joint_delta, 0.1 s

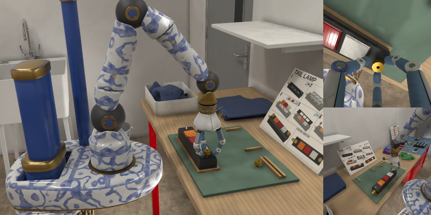R joints -11 10 -5 131 3 39 80, 386 41 84, 0 1 -100, 25 -97 -1, 35, tips 0 -25 146, 23 13 147, -22 13 146. Torso joints 540. Base. Camera 243 -1056 676, -1 93 -36, 100 0 -3

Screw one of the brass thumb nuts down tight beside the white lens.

R536500539500486499233502t500499500i501500500m498501501 B500500500
